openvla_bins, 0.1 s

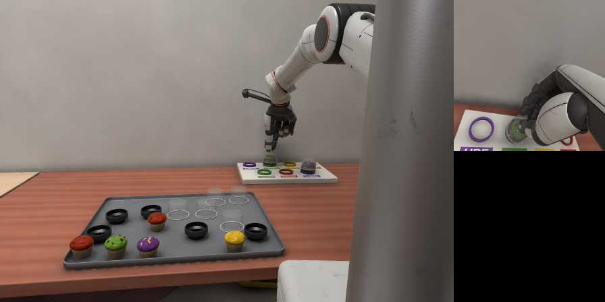R 163 -21 1184, -10 93 35, 31 -31 90, 4, tips 22 55 176, 33 81 178, 9 80 177, -14 57 94, -30 56 85. Base. Camera 1143, 0 -97 -22

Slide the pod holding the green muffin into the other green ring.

128 128 128 128 128 128 45 128 127 128 128 128 128 128 128 128 128 128 128 128 128 128 128 128 128
